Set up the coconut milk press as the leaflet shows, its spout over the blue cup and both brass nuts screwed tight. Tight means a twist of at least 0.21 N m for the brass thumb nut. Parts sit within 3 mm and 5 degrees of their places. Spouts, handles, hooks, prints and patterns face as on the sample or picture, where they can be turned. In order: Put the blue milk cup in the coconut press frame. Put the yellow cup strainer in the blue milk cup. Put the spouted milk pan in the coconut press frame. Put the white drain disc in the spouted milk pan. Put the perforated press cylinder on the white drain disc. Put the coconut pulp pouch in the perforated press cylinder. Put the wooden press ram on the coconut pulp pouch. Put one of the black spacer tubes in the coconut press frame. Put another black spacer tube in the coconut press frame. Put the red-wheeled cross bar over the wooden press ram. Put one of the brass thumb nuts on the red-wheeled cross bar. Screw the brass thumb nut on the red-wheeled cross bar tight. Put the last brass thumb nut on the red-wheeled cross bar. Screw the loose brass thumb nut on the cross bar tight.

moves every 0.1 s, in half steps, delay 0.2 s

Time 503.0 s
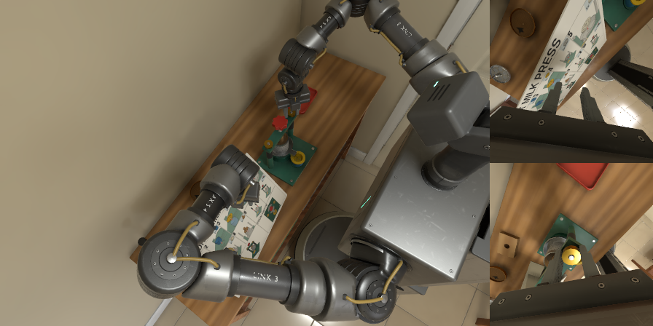C565 R517737405500600500600500502031e562643438 L475718317500600500599500487035e454628263

R500500500500618500500e495492494
R500500500500618500500e498486494
R500500500500620500500
R500500500500620500500
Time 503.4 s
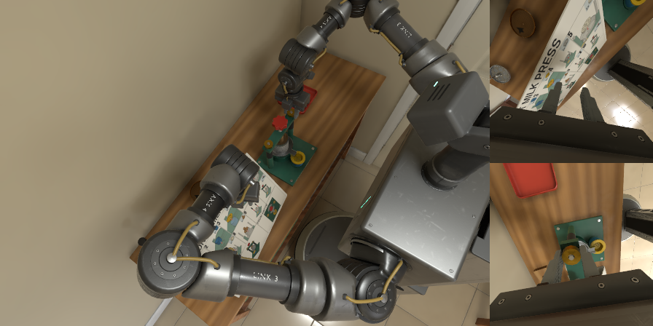C565 R517737405500600500571500429031e562643438 L475718317500600500599500487035e454627263

R500500500500616500500
R500500500500604500500e498508501
R500500500500588500500
R500500500500554500500
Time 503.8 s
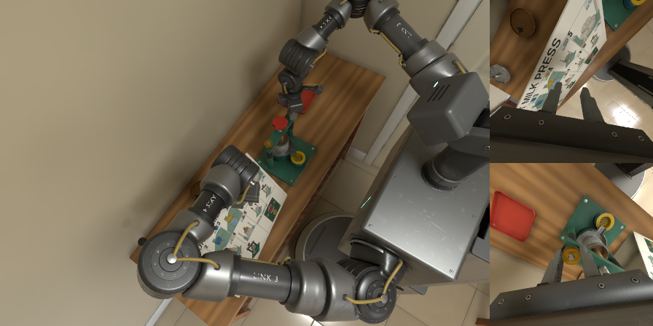C565 R517737405500600500508500400031e562645439 L475718317500600500599500487035e454627263

hold
R500500500500504500500
hold
hold
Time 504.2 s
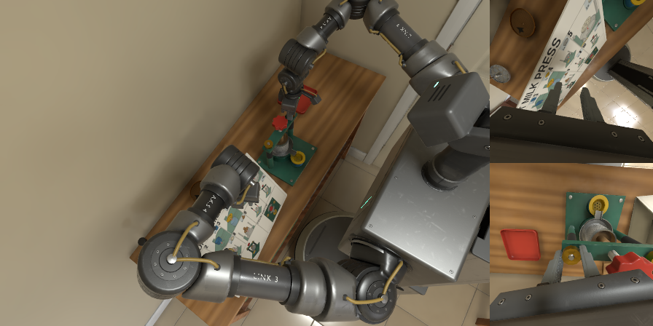C565 R517737405500600500468500405031e562646439 L475718317500600500599500487035e454627263

R500500500500498500510
R500500500500490500500
R500500500500464500500
R500500500500436500500
R500498500500410500500e499486496
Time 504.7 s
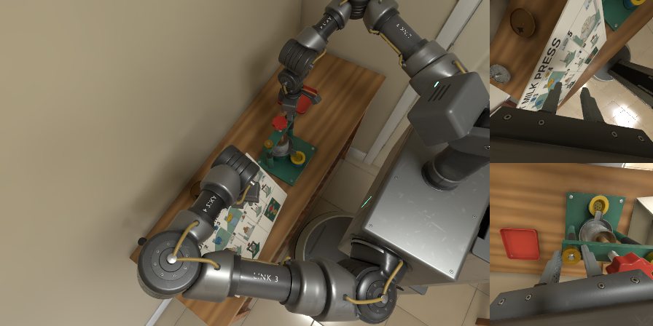C565 R517737405500600500476500403041e562646439 L475718317500600500599500487035e454627263

R500498500500396500500
R500498500500386500500
R500500497500386500500
R500500500500384500500e495486491
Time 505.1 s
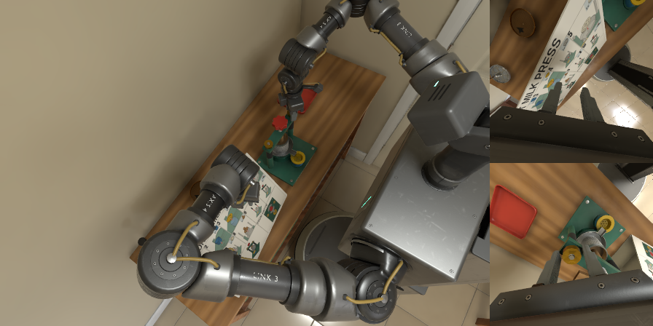C565 R517737405500600500542500409041e562644438 L475718317500600500599500487035e454627263

R501500502500384500500
R500500500500384500500
R502500499500386500500e498482491
R502500499500386500500
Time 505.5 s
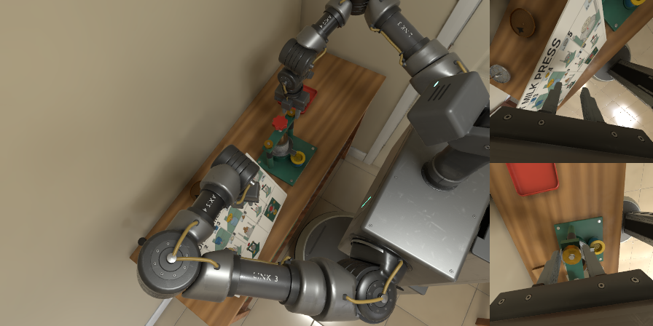C565 R517737405500600500594500466041e562641438 L475718317500600500599500487035e454627263

R500498500500386500500
R500500500500384500500
R500500500500384500500
R500500500500384500500e496486493
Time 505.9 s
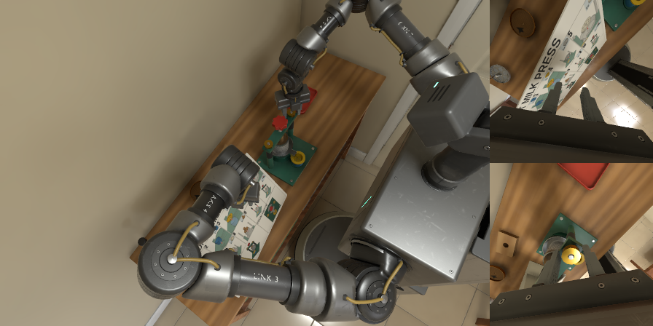C565 R517737405500600500591500541041e562638436 L475718317500600500599500487035e454627263

R500498500500384500500
R500500500500386500500e498482491
R502500499498386501500
R500500500500384500500
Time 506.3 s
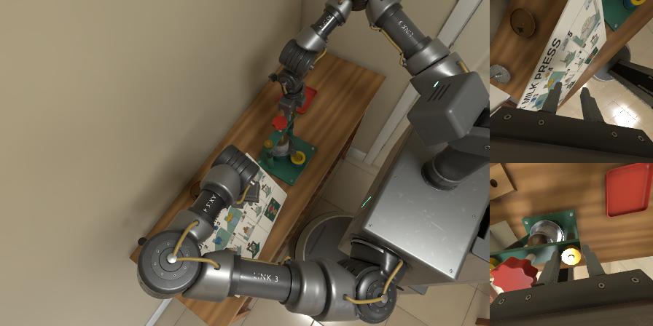C565 R517737405500600500535500594041e561636434 L475718317500600500599500487035e454627263

R500500500500386500500e498482491
R500500500500386500500
R500498500500386500500e503502503
R500498500500384500500
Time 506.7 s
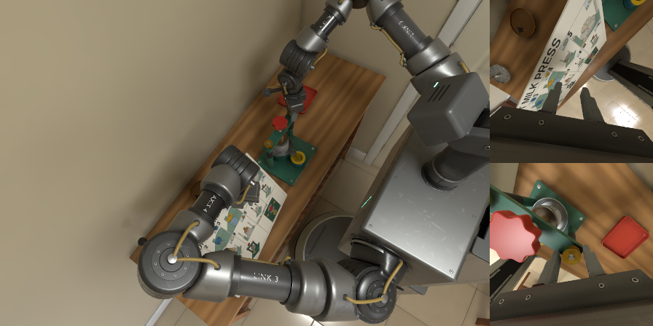C565 R517737405500600500459500591041e560633433 L475718317500600500599500487035e454627263

R501500502500384500500
R500500500500384500500
R500500500500384500500e501504504
R500500500500384500500
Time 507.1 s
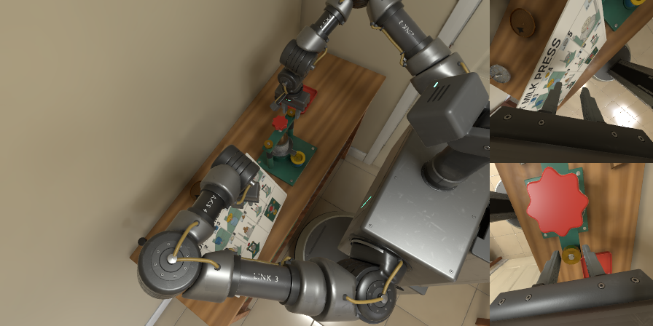C565 R517737405500600500406500535041e560633433 L475718317500600500599500487035e454628263

R500500500500386500500
R500500500500398500500
R502500499500416500484
R502500499500446500500
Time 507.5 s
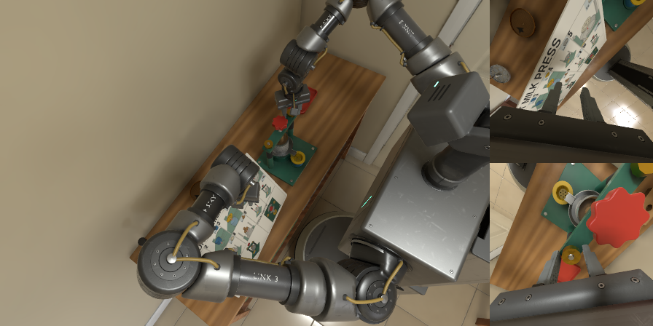C565 R517737405500600500408500461041e560633433 L475718317500600500599500487035e454627263

R500500500500472500500
R500500500
hold
hold
